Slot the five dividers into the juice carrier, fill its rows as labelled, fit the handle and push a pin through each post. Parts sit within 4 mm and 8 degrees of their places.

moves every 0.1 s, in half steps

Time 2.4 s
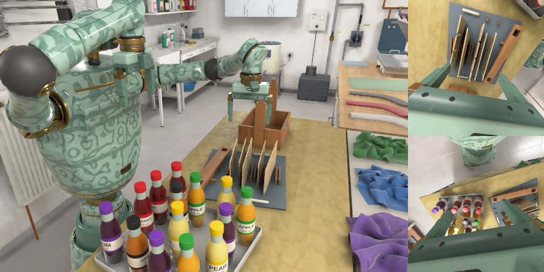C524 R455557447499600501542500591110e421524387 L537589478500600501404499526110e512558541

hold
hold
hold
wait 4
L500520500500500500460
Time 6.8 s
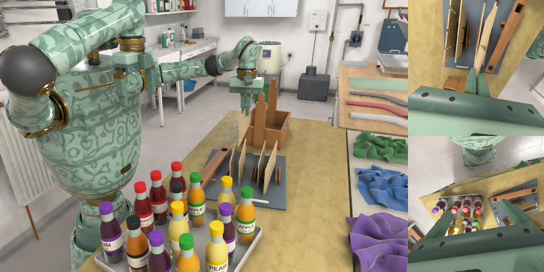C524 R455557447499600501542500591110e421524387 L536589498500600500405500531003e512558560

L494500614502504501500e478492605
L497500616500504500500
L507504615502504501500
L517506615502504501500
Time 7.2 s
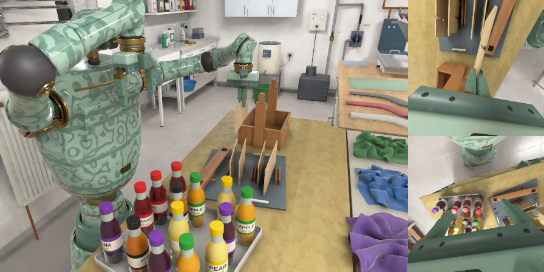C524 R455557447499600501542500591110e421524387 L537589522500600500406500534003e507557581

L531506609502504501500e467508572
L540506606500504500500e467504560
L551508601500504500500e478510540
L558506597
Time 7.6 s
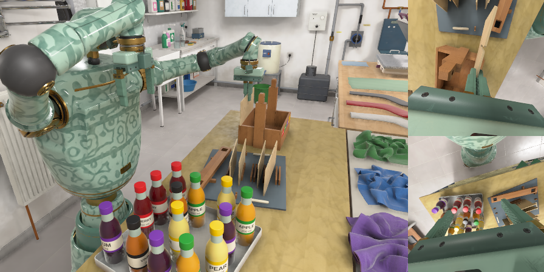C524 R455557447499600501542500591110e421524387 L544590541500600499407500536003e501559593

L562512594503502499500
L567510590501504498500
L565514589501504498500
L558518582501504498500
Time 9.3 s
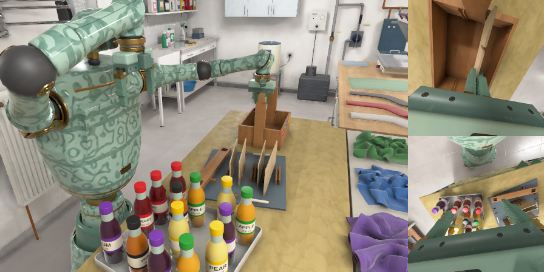C524 R455557447499600501542500591110e421524387 L563612567500600500408500540003e499571596

L498558499
L498542499
L498526499
L500510500
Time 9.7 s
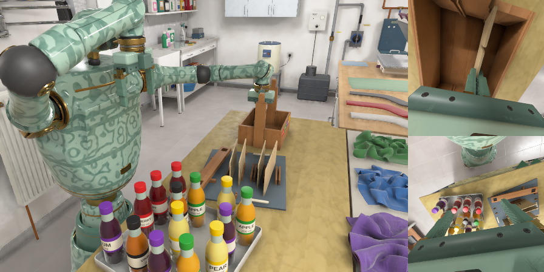C524 R455557447499600501542500591110e421524387 L563621567500600500408500540003e498575597

L499502502
hold
hold
L500502500500500500513
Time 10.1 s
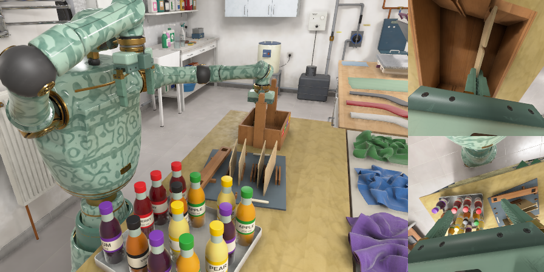C524 R455557447499600501542500591110e421524387 L563622567500600500408500540003e498575597

hold
hold
L498498499
L498484499
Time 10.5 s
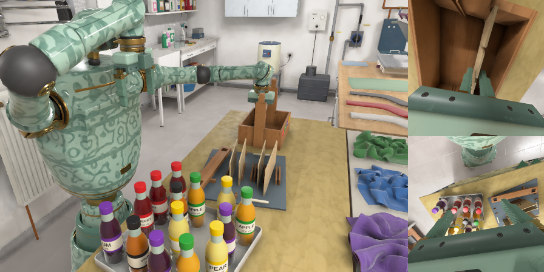C524 R455557447499600501542500591110e421524387 L563622567500600500408500540016e498575597

L497462501
L508444488
L524438468
L543452442
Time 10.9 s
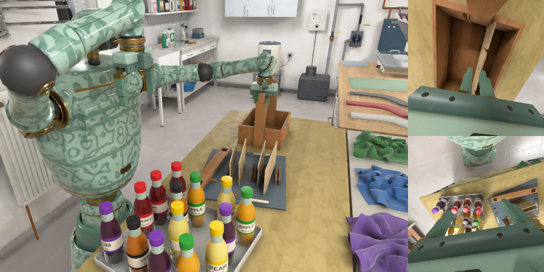C524 R455557447499600500542500591110e421524387 L567611562500600500408500540016e501572593

L557476422
L563494410
L562500404500498500500
L546502398500498500506
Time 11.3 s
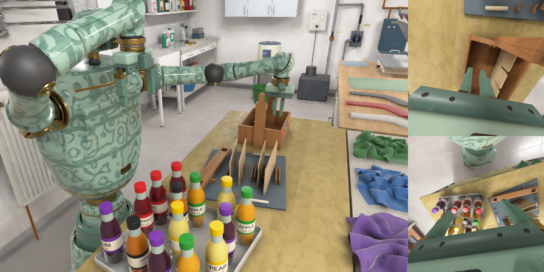C524 R455557447499600500542500591110e421524387 L579609544499600499408499539016e511568570

L526502392
L506500391
L484500391
L469502395501498498500
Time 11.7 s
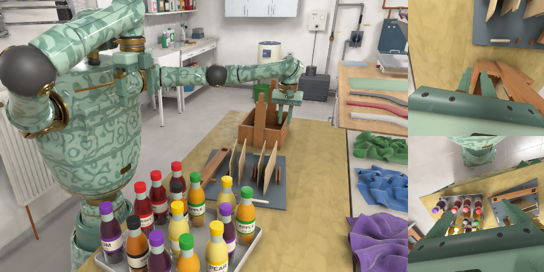C524 R455557447499600500542500591110e421524387 L580609524499600500408500539022e513566550

L459502396
L454500395
L452500396
L452502399e494498458
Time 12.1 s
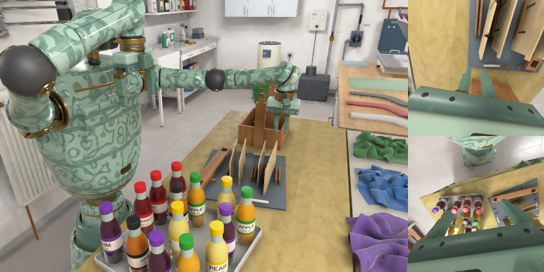C524 R455557447499600501542500591110e421524387 L570610500500600500407500538022e513568543

L452502399
L452500399500498500500
L452500399
L459500410
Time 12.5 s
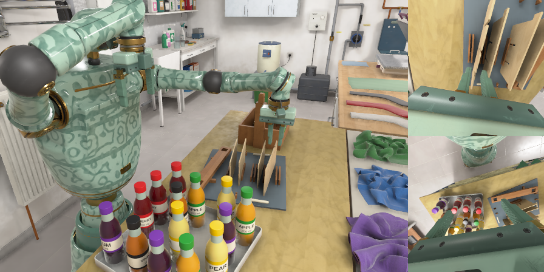C524 R455557447499600500542500591110e421524387 L561611481500600501407500537022e511567531

L469500434
L481500461
hold
hold
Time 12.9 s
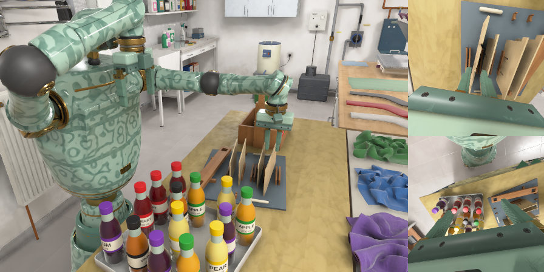C524 R455557447499600500542500591110e421524387 L557611471500600501407500537022e508567523

hold
hold
L500516500
L500534500
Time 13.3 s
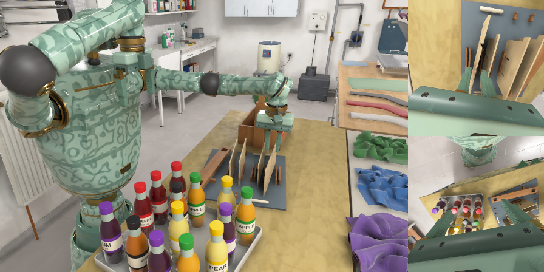C524 R455557447499600501542500591110e421524387 L557613471500600500407500537022e508567524

L499546502
L499546502
L499534502
L500520500
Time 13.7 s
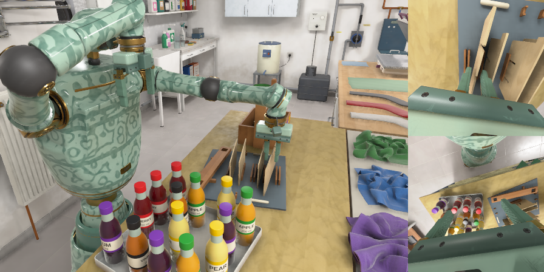C524 R455557447499600501542500591110e421524387 L557621471500600501407500537022e508572524

hold
hold
hold
L499500502500500500478
hold
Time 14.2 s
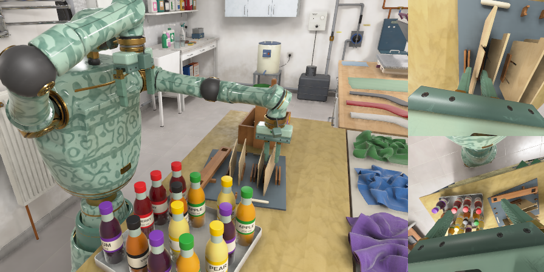C524 R455557447499600501542500591110e421524387 L557622471500600500407500537018e508573524

hold
hold
hold
hold
L497476501
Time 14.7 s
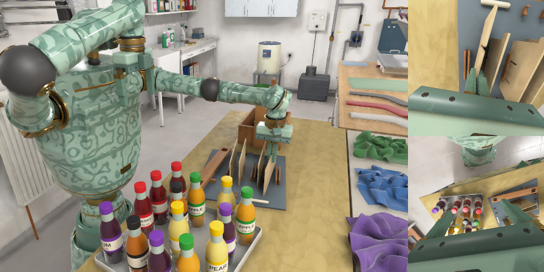C524 R455557447499600501542500591110e421524387 L557622471500600500407500537003e508573524

L501452503
L507430519
L515424539
L529434565
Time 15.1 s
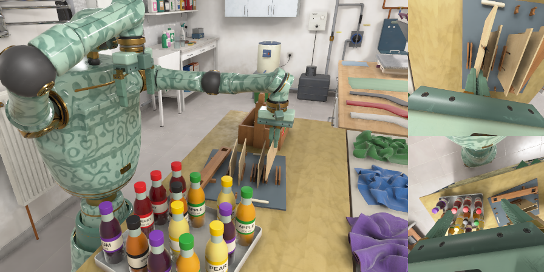C524 R455557447499600501542500591110e421524387 L559608477500600500407500537003e509567527

L538452583
L542464593500502500500
L541466594
L538466595
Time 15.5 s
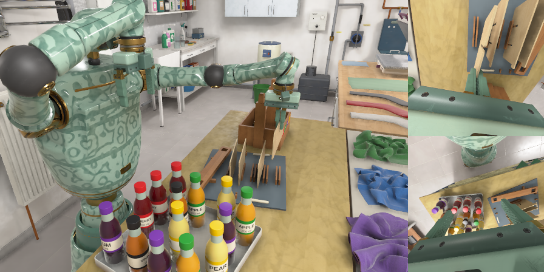C524 R455557447499600501542500591110e421524387 L568600496500600500408500538003e512563537

L537468597
L533470599
L526474602
L521482605500502500500
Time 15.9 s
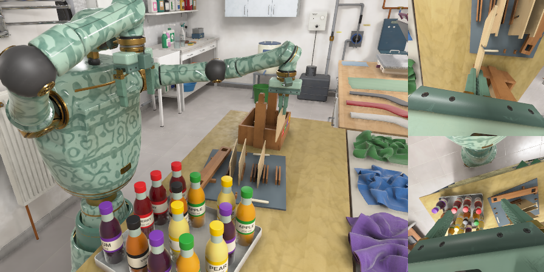C524 R455557447499600501542500591110e421524387 L574595514500600500407500538003e513560547

L516486606e498494568
L508490607
L504494606
L501498607
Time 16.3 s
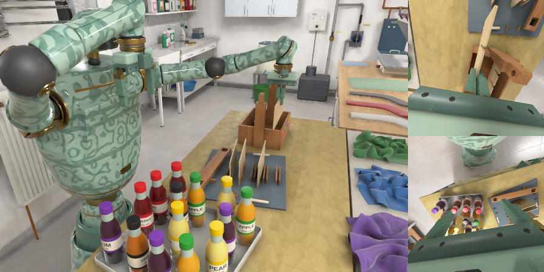C524 R455557447499600501542500591110e421524387 L577593538500600500408500539003e512560561

L500500608
L498504607500502500500
L498512597
L498524564
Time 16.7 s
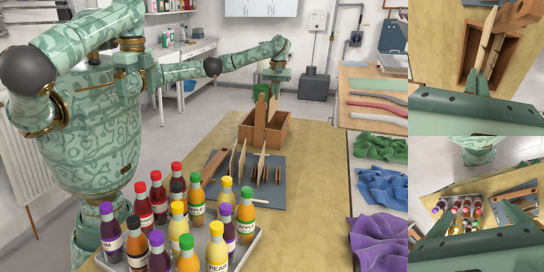C524 R455557447499600501542500591110e421524387 L576595559500600499408500540003e510562574

L500532529
L500524507
hold
hold
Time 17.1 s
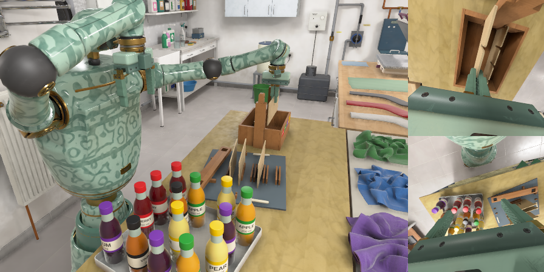C524 R455557447499600501542500591110e421524387 L577599561500600500408500540003e509565577

hold
L499510497
L499522497
L498530499
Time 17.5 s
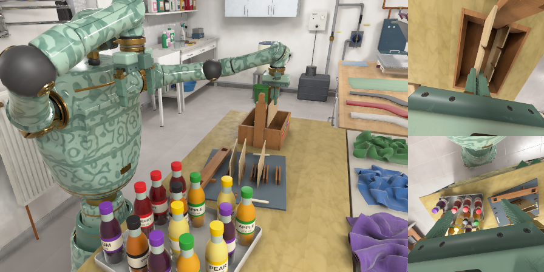C524 R455557447499600501542500591110e421524387 L577602561500600500408500540003e509566577

L497534501
L497548501
L499562502
L500564500
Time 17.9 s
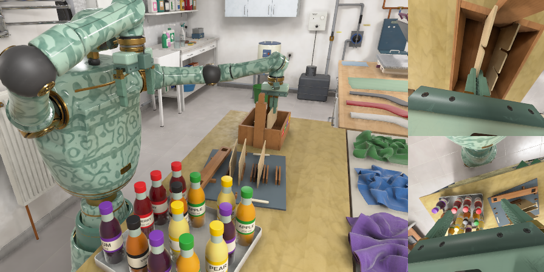C524 R455557447499600501542500591110e421524387 L576614561500600500408500540003e508571579

L500558500
L498542499501500498500
L497526501
L499510502
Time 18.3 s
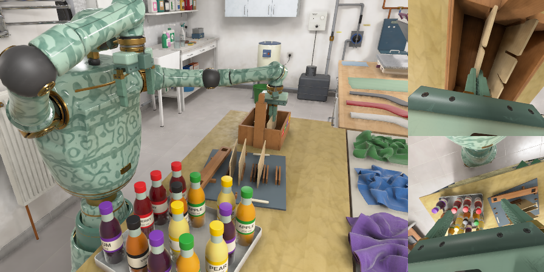C524 R455557447499600501542500591110e421524387 L576622561500600500408500540003e507576580

hold
hold
hold
L498502499500500500513
hold
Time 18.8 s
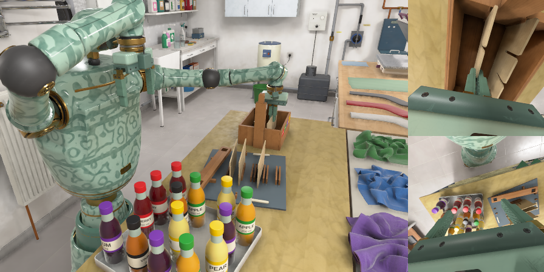C524 R455557447499600501542500591110e421524387 L576622561500600500408500540016e507576580

L500500500
hold
L498484499
L498462499
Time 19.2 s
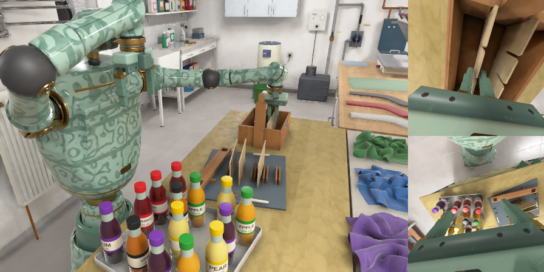C524 R455557447499600501542500591110e421524387 L576621561500600500408500540016e507576580

L503444485
L511438459500498500500
L518452430
L524474406500496500500
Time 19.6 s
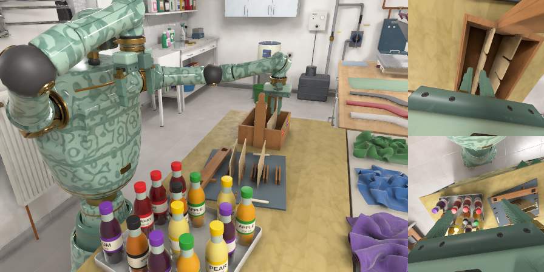C524 R455557447499600500542500591110e421524387 L579610553500600500408500539016e510570572

L522494392
L515500387500496500500
L498500388500496500506
L478500392
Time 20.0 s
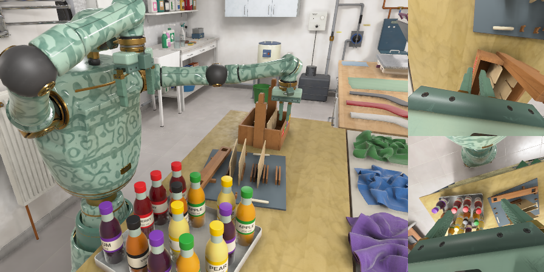C524 R455557447499600500542500591110e421524387 L582609530500600500407500536023e513566551

L461500397500496500500e499514487
L447500402
L439500404500496500500
L436500405
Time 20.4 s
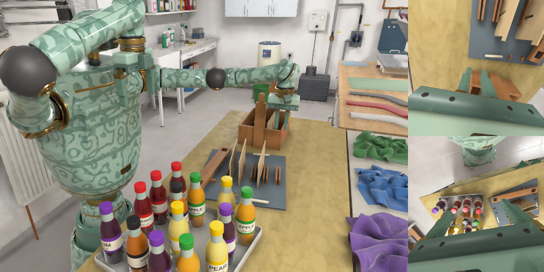C524 R455557447499600501542500591110e421524387 L572610509500600501406500534022e513569549

L435502406499496502500
L435502406
L436502405499498502500
L438500406500496500500
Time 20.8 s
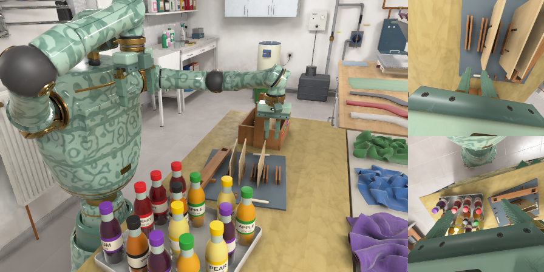C524 R455557447499600500542500591110e421524387 L559610490500600501405500532022e513570543

L445500417
L457500438
L474500463
hold
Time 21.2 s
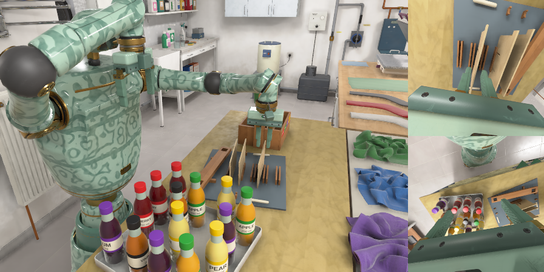C524 R455557447499600501542500591110e421524387 L550611476500600501405500531022e512570536

L497498498
hold
hold
L499518502
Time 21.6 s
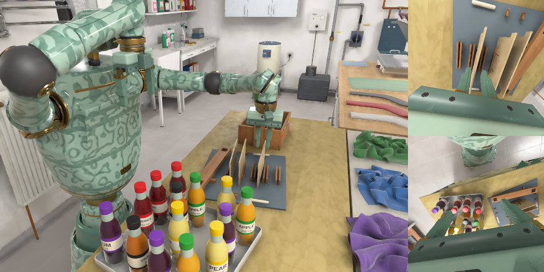C524 R455557447499600501542500591110e421524387 L550611476500600501405500531022e512570535

L499536502
L500548500
L500546500498498499500
L499534502
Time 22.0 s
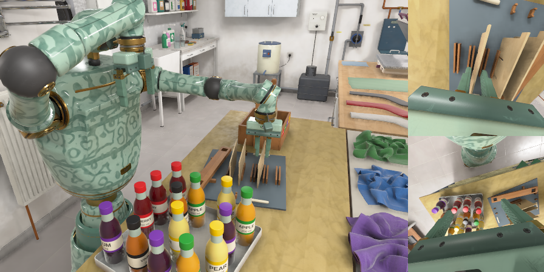C524 R455557447499600501542500591110e421524387 L550619476500600500405500530022e511575536

L499520502
hold
hold
hold
L499498502500500500478
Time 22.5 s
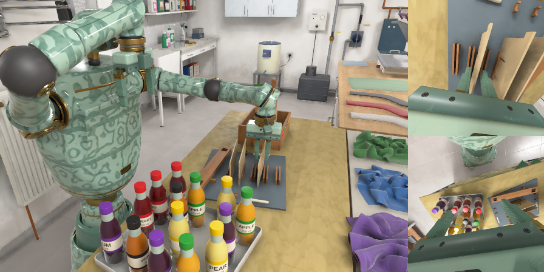C524 R455557447499600501542500591110e421524387 L550622476500600500405500530022e511577537

hold
hold
hold
hold
hold
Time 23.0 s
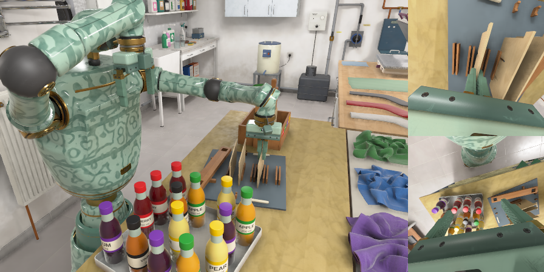C524 R455557447499600501542500591110e421524387 L550622476500600500405500530003e511577537

L498476499
L498448499
L498416499
L499398502
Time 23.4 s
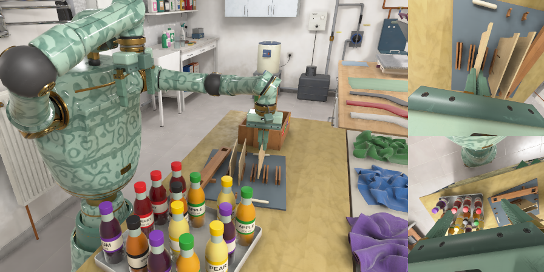C524 R455557447499600501542500591110e421524387 L550610476500600500405500530003e512571536

L498388503500492500500
L498388506500482500500
L502390516500474500500
L506392528500468500500
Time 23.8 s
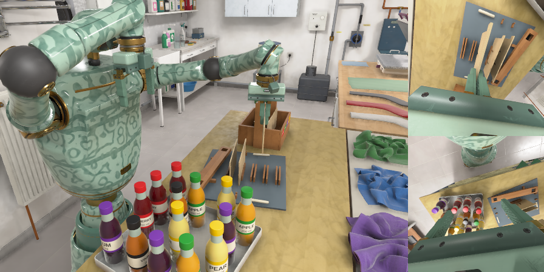C524 R455557447499600501542500591110e421524387 L550590477500600500402500519003e511556535

L509398544500464500500
L512406558502462501500
L516420573502462501500
L519434587500462500500
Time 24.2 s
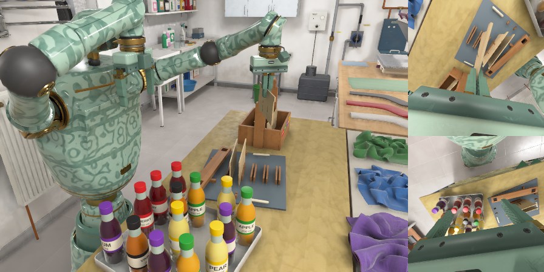C524 R455557447499600501542500591110e421524387 L553569491500600500401500489003e508542540

L521450598500464500500
L522460604500466500500
L524470605500468500500
L524476608500470500500
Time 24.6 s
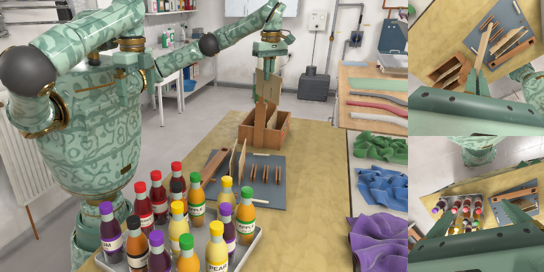C524 R455557447499600501542500591110e421524387 L558561512500600500406500465003e507536553

L524482608502470501500
L523484609502468501500
L523490609500468500500
L523496609500468500500
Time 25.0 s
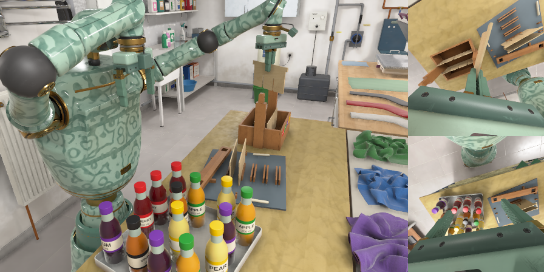C524 R455557447499600501542500591110e421524387 L563559535500600499417499445003e505534564

L524508608500466500500
L523522602503464499500
L521540591503462499500
L517556579500462500500
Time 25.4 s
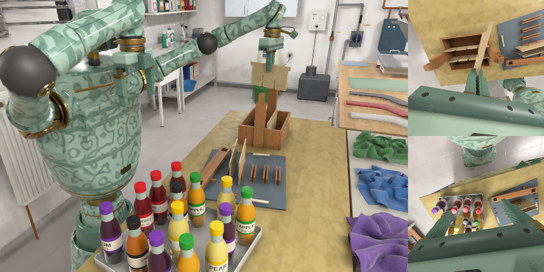C524 R455557447499600501542500591110e421524387 L568565555499600500434500425003e504537573

L512574561500462500500
L509588544500462500500
L506600528501466498500
L504600515500472500500
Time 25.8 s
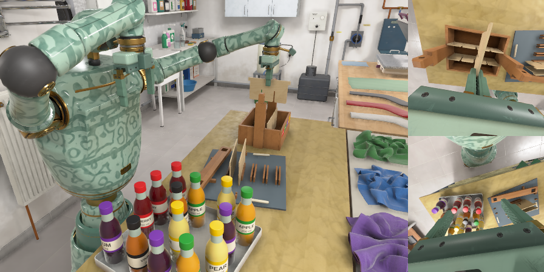C524 R455557447499600501542500591110e421524387 L570584564500600501456500410003e504547583

L501580506500482500500
L499556502
L498528499
hold
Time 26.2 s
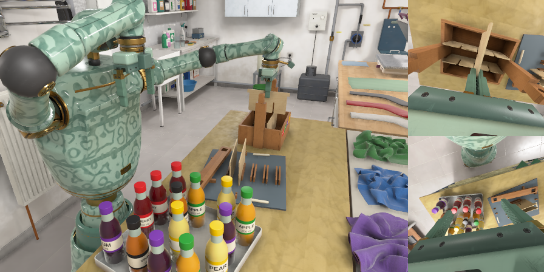C524 R455557447499600501542500591110e421524387 L570595564499600500460500408003e503553587

hold
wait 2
L497510501
L497520501
L497528501
